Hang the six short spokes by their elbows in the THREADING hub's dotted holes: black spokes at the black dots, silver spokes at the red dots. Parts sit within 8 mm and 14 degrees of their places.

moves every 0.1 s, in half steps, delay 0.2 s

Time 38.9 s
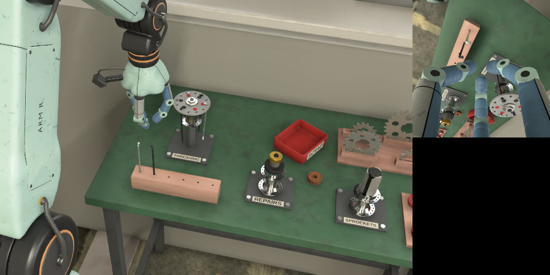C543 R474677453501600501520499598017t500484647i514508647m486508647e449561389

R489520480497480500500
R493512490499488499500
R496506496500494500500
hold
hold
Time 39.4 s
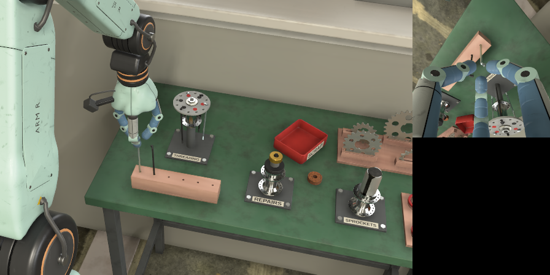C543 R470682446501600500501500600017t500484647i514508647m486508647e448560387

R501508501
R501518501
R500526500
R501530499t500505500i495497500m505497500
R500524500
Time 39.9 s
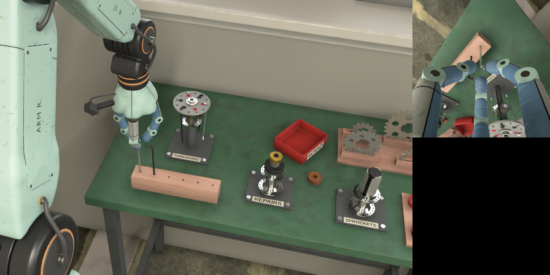C543 R470685447500600500501500600017t500484647i514508647m486508647e448560389

R500516500t500505500i495497500
R500508500t500505500i495497500m505497500
Rt500505500i495497500m505497500
R500500500t500505500i495497500m505497500
Rt500502499i497498498m502499498
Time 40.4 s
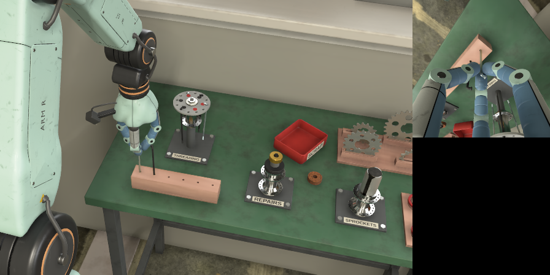C543 R470690446500600500501500600003t500490647i508505647m492505647e449562392

Rt500504497i493496495m506497496
hold
R500498500t500505497i494496496
R500488500
R500472500
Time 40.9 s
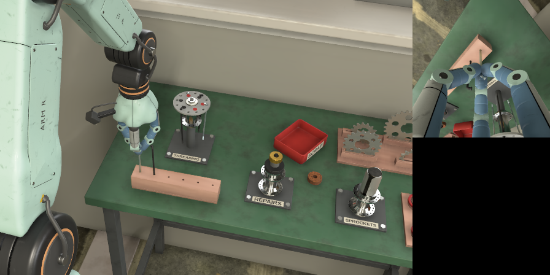C543 R470690446500600500501500600000t500492646i506504647m493504647e449562392

R501444501
R504420501m506496496
R514408509500496500500
R527406519499492501500
R542412532499488501500
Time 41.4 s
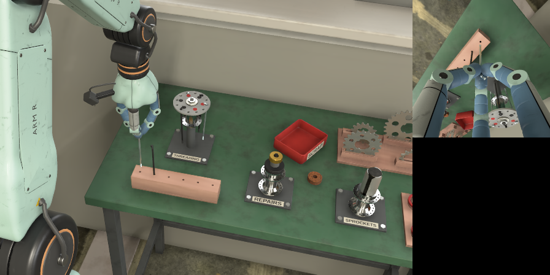C543 R471675447500600501501499600000t500492646i507504647m493504646e447559385

R556420541499484499500
R564432546499484499500
R570442552500484500500
R571464554500484500500
R567484552500484500500
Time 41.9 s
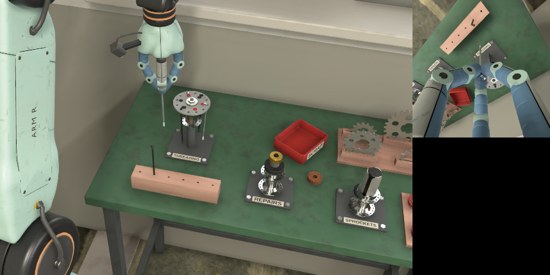C543 R484653457500600500488500599000t500492646i507504647m493503646e449558383

R554502542500484500500
R542514532501484499500
R527516519501488499500
R513514510501492499500
hold
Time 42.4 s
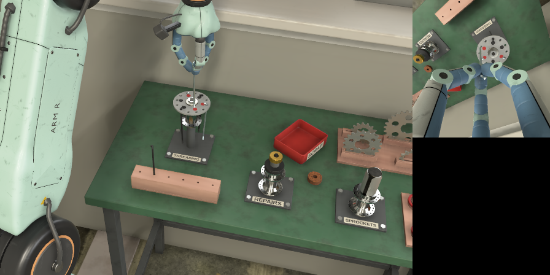C543 R499652469500600500473500596000t500492646i507504647m493503646e458565395

R500502500m506498497
hold
hold
R499504501
R496510501
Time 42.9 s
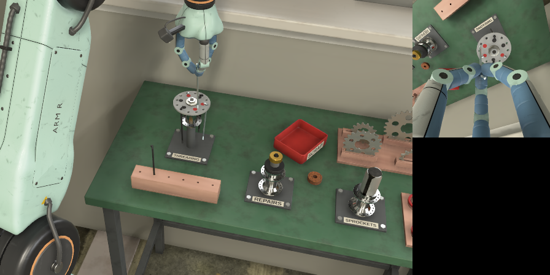C543 R500653469500600500471500596000t500492646i507504647m494504646e459566397

R496514501
R499514501
R500514500
R500514500
R500510500
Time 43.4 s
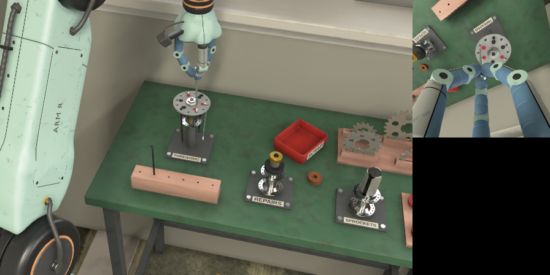C543 R500656470500600500471500596000t500492646i507504647m494504646e459566397

hold
hold
hold
R501514499m505497497
R501530499
R500550500
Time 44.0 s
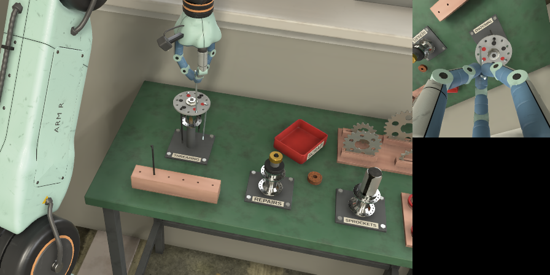C543 R500658470500600500471500596000t500492646i507504647m494504646e459567398

R501564501
R503564500
R501560499
R500546500
R500532500t500504498i495497497m504498498
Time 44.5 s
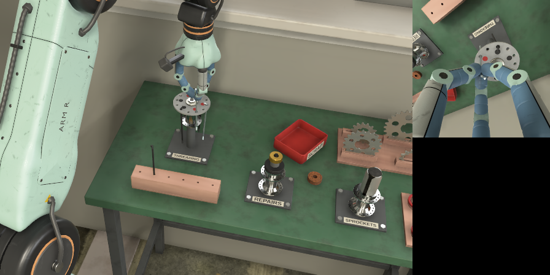C543 R500671469500600500471500596000t500492646i507504647m493504646e462570402

R500518500t500501499i498499499m501499499
R500508500t500499500i501501500m499501500
R500504500t500497500i503502500m497502500
Rt500495500i505502500m496503500
Rt500493500i507504500m494504500
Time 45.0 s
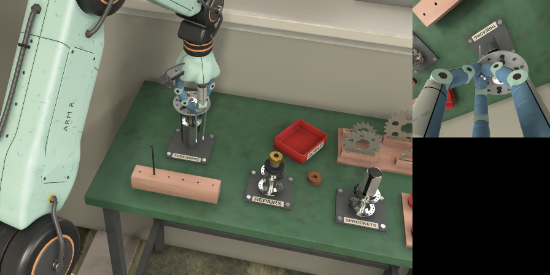C543 R500679469500600500471500596001t500491646i507505647m492504647e463572404

Ri506503500m495503500
Ri503502500
hold
hold
hold
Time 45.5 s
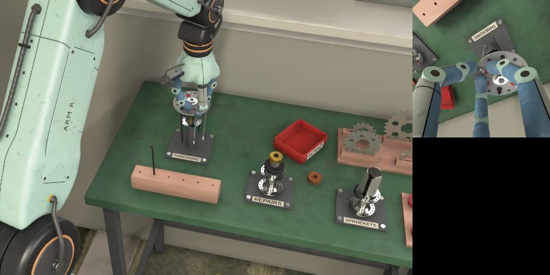C543 R500679469500600500471500596016t500484646i514508647m486508646e463572405

hold
R500498500
R500488500
R497476497
R485470481
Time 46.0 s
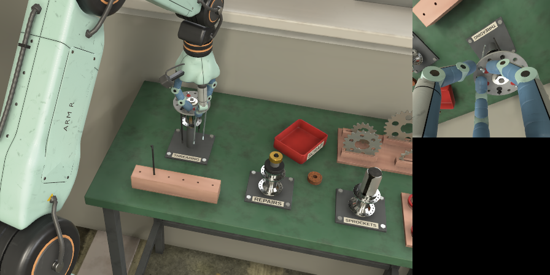C543 R500679469500600500471500596017t500483646i514508647m486508646e463572404

R467472463500498500500
R446484441
R430500428499498501500
R432516430499496501500
R443528438
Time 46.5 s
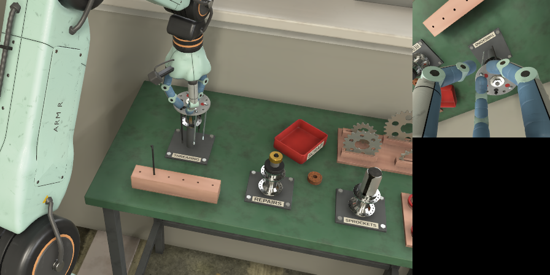C543 R493673462500600501470499595017t500483646i514508647m486508646e457565396

R456534451500498500500
R468534467500498500500
R481526480499498501500
R490516490499498501500
R496510496
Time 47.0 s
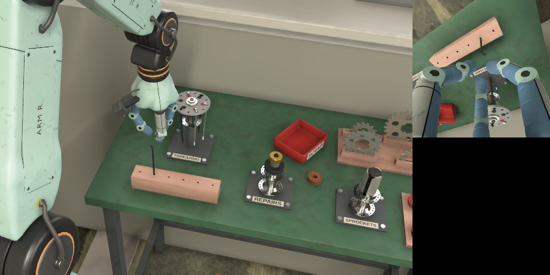C543 R479680446501600501468499595017t500483646i514508647m486508646e450560387

hold
hold
hold
R499508499500502500500
R499518499
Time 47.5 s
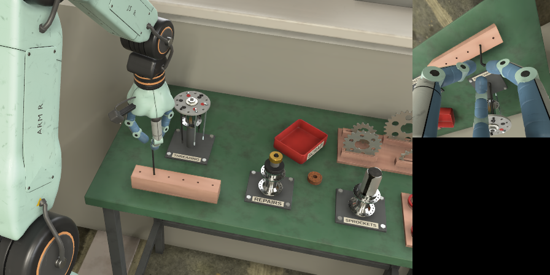C543 R478682445500600500467500594017t500483646i514508647m486508646e450560388

R500526500500504500500
R500528500500504500500t500505500i496497500m504498500
R500524500500504500500
R500516500t500505500i496497500m504497500
R500508500t500505500i495497500m504497500
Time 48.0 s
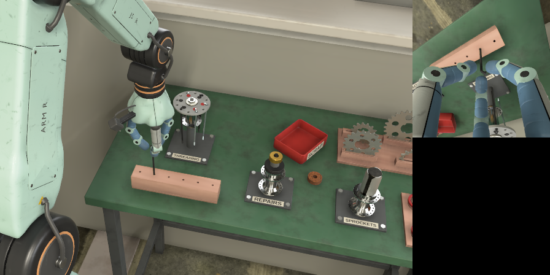C543 R478688445500600500470500595013t500486647i513507647m487508647e452562391

Rt500505500i495498500m504497500
Rt500505500i495497500m504498500
Rt500505500i495497500m505498500
Rt500502499i496498498m503498498
Rt500504497i493496495m507496495
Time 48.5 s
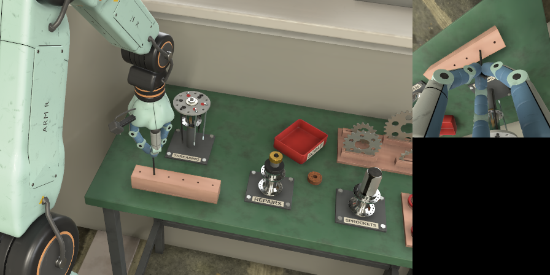C543 R478689445500600500470500595001t500492647i507504648m492505647e452562392

R500500500
R500492500
R500478500m506497497
R500456500
R500436500500504500500
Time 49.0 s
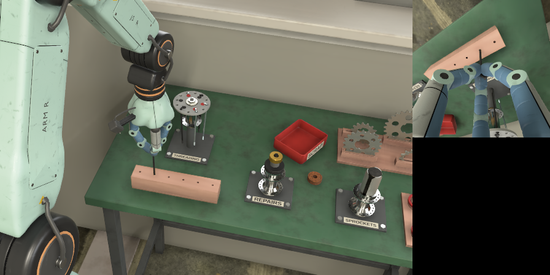C543 R478688445500600500470500595000t500493646i506503647m492504646e452562392

R503420509500524500500
R505412517500548500500
R511416531500572500500
R515422544499588501500
R519428554499594501500
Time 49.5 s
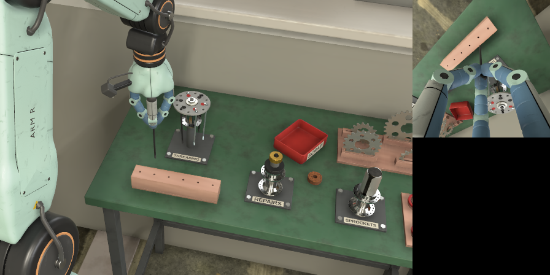C543 R478668448500600501495499600000t500493646i506503647m492504646e448558382

R520436561500596500500
R523450570500598500500
R524466577500596500500
R524482574501594499500
R520496564501594499500
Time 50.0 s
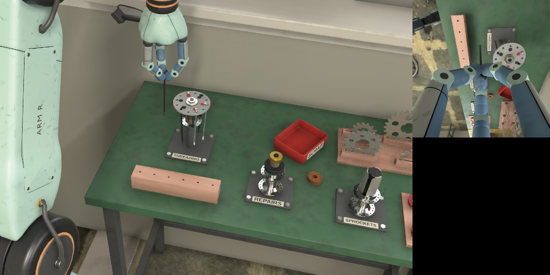C543 R484651464500600500575500566000t500493646i506503647m492504646e451560387

R516508548501596499500
R512516536501590499500
R507518521500568500500
R503514511501540501500
R501506504503518500500
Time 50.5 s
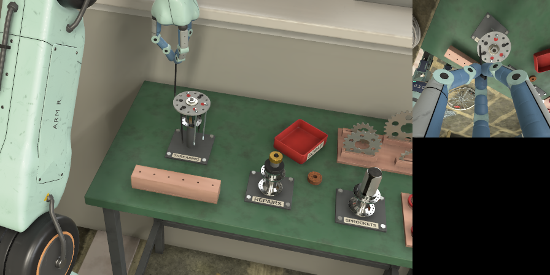C543 R488652478500600499599500486000t500493646i506503647m492504646e456568400

hold
hold
hold
R501502501
R504504501
R504506501
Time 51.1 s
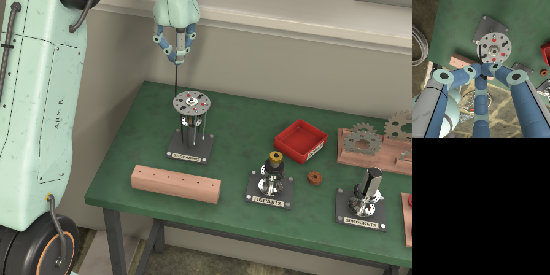C543 R489653479500600500597500474000t500493646i506503647m492504646e457569402

R503508500
R500508500
R500508500i494498497
R500512500
R500512500
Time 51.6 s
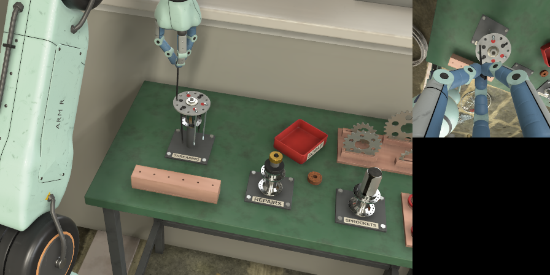C543 R489655480500600500597500474000t500493646i506503647m492504646e457569402

R500508500
hold
hold
hold
R500514500
R499532501
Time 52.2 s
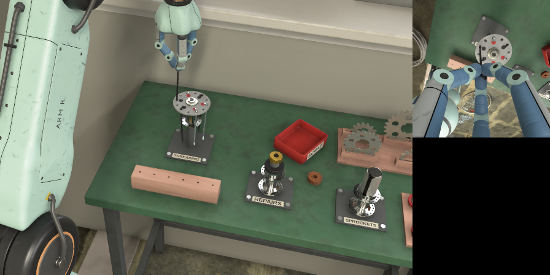C543 R489657480500600500597500474000t500493646i506504647m492504647e457570403

R497550500
R497564500
R497568500
R499562501
R499548501
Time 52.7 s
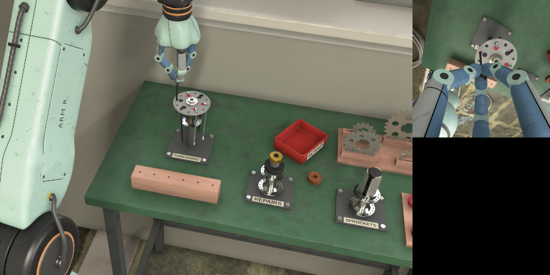C543 R489667480500600500597500474000t500493646i506504647m492504647e458572406

R497532500t500503498i496498497m505497497
R499518499t500501499i498499499m502499499
R500508500t500499500i501500500m499501500
Rt500497500i503502500m497502500
Rt500495500i504503500m495503500
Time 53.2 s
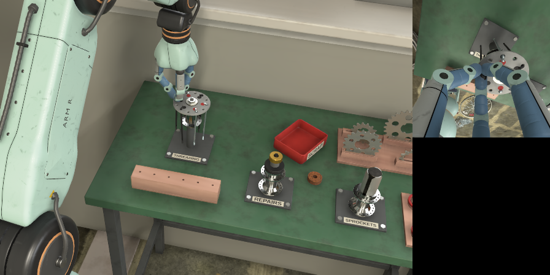C543 R488679480500600500597500474000t500492646i507504647m492504646e459575409

Rt500492500i507504500m493504500
Rm496503500
Ri504502500m498501500
hold
hold
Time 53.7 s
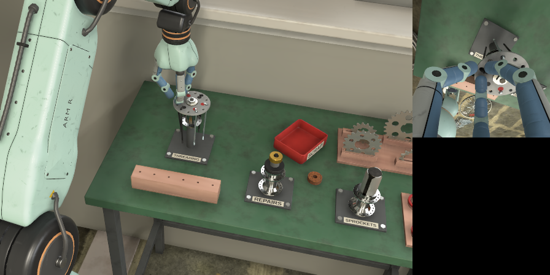C543 R489679480500600500597500474015t500485646i513508647m486508646e459575409

hold
hold
hold
hold
hold
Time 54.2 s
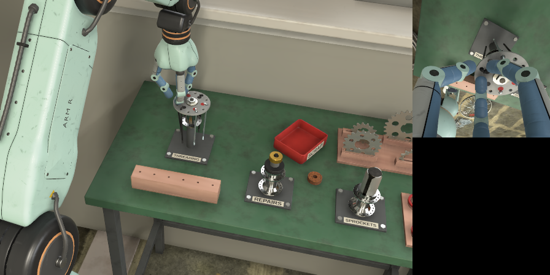C543 R489679480500600500597500474017t500483646i515508647m486508647e459575409

hold
R500498500t500494500i505503500m495503500
R500490500t500487500i511506500m489507500
R500478500
R501458499
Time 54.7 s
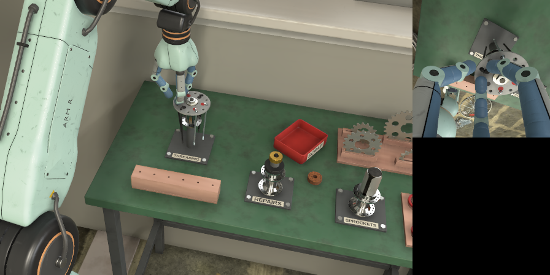C543 R489679480500600500597500474019t500482646i515509647m485508646e459575409

R504440499
R511422497
R521414496
R527418493
R528430492
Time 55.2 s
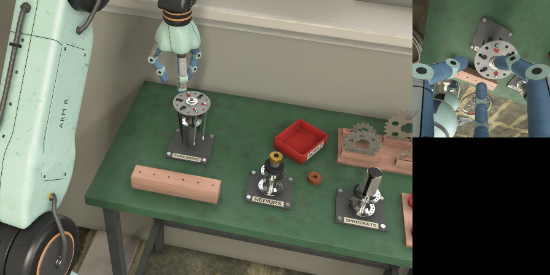C543 R490666479500600500597500474043t500470646i525514647m475515647e458571405

R523442495
R518456496
R513470499
R508482500
R504494499
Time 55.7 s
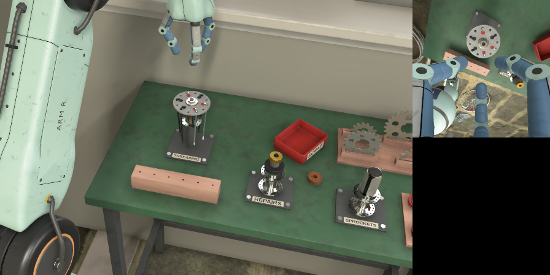C543 R496648478500600500597500474043t500470646i525514647m475515647e459569401

hold
hold
hold
hold
hold
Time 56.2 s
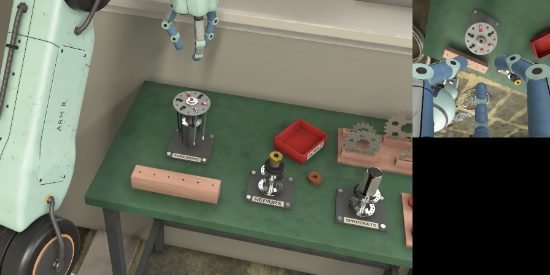C543 R497645478500600500597500474043t500470646i525514647m475515647e460569401

hold
hold
hold
hold
hold
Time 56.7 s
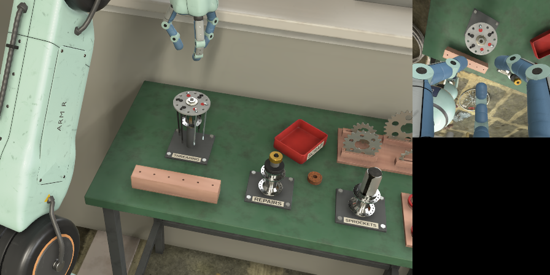C543 R497645478500600500597500474043t500470646i525514647m475515647e460569401

done
